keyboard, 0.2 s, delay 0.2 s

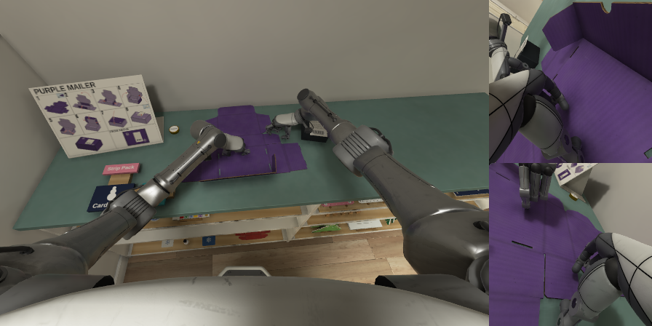R 156 692 638, -14 99 4, -95 -15 29, 29, tips 15 19 122, 17 83 123, 7 47 81, -11 43 72. L -39 696 525, -1 96 26, -100 2 -7, 30, tips 14 -19 122, 16 -83 123, 7 -47 80, -11 -43 72. Base. Head 0 55. Camera 704, 0 82 57, 100 0 0

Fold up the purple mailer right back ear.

R> a6 s1 thumb 0 -1 0
